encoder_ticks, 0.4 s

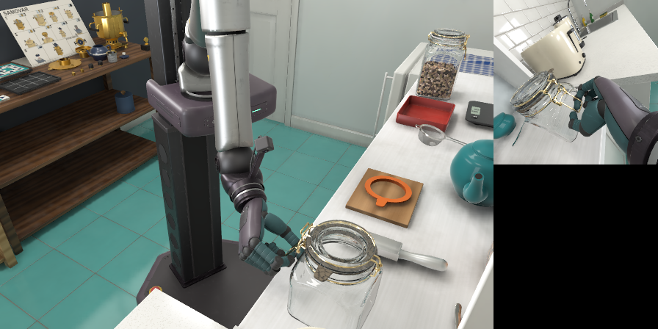R joints 21 50 1 119 -5 -59 75, 599 -135 60, 82 38 -42, 42 -91 0, 0, tips 14 27 114, 20 41 98, 6 44 67, -9 40 60, -21 40 54. Torso joints 736. Base. Camera 930 -455 543, -70 47 -54, 55 83 0
2284,2613,2061,3405,1991,1375,2896,0,14,27,114,20,41,98,6,44,67,-9,40,60,-21,40,54,736,0,0,2048

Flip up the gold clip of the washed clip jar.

2282,2614,2062,3404,1995,1377,2894,17,0,7,120,19,31,83,6,44,68,-10,40,60,-20,40,54,736,0,0,2048
